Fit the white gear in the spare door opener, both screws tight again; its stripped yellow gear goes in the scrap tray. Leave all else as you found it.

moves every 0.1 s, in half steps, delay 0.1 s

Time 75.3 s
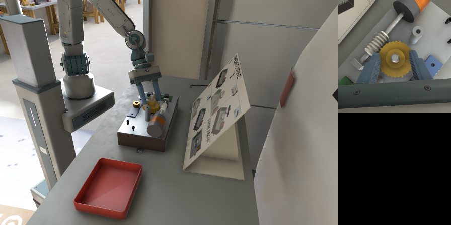C534 R489620440529585456417500444048e404522496

hold
hold
R499500498500500500460
R499500498500500500460
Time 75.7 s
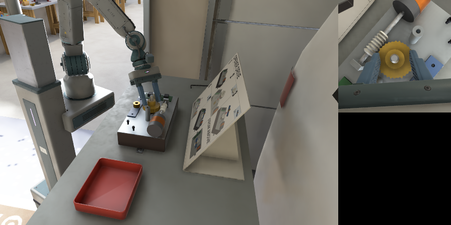C534 R489620440529585456417500444048e404522496

R499502498500500500460
R498502499500500500490
R498498499500500500490
R498484499500500500490
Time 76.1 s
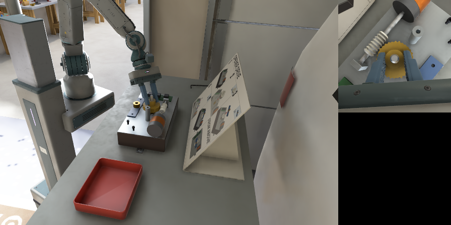C534 R489620440529585455417499445028e404522496

R499464496
R499452496
R499446498
R498442499
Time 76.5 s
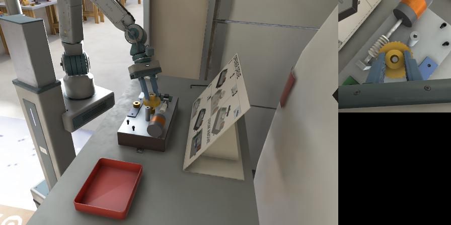C534 R489613440529585455417499445028e402521499

R496438493
R489444472502504499500
R483454444502508501500
R476486420502510501500
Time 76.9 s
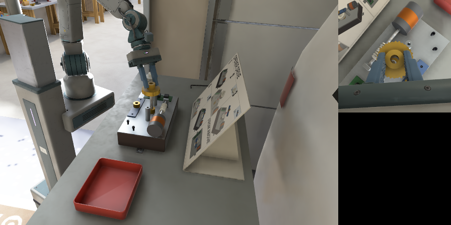C534 R488601437528585455416500446028e400521505

R470516407500512500500
R466534400500512500500e508512443
R467534397500512500500
R465534398500514500500
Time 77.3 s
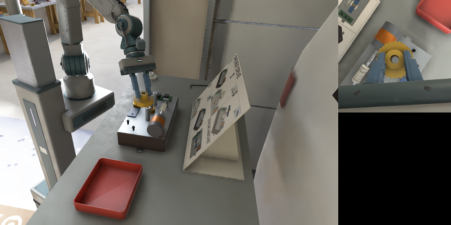C534 R482603418524585454412500453028e401522495

R468534401500514500500
R468534401500512500500
R468534399500512500500
R468534399498512501500
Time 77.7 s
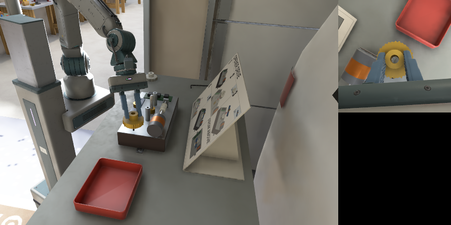C534 R476610397520586452408500461028e403527480

R470534400498514501500
R472536400498514499500
R474538399499512498500e513534446
R475538403498512501500e513536446
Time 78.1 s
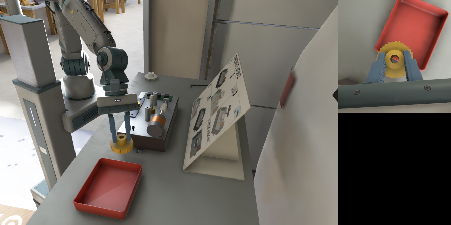C534 R470617377515585450404500471028e406534466

R479536410498512501500e517536453
R485528429
R491520450499506498500
R492510473
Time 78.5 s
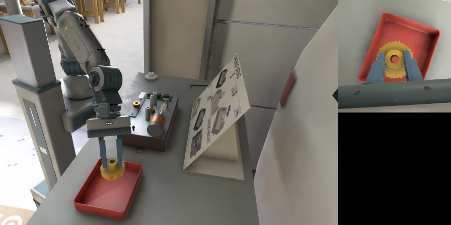C534 R467624360512585449403499477028e407543453

hold
R499500498
hold
hold
hold
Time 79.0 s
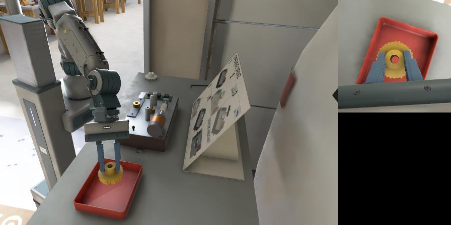C534 R466625358511585448402500479028e408545451

R501502498
R504502499
hold
R499502498
hold
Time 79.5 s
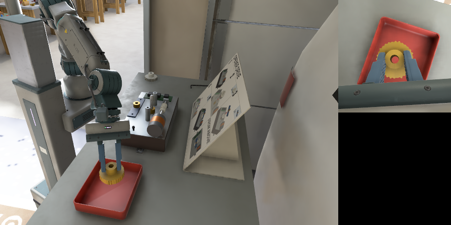C534 R467625358511585448402500479028e408545451

hold
R498522499
R496542499
R495556497
R495554497
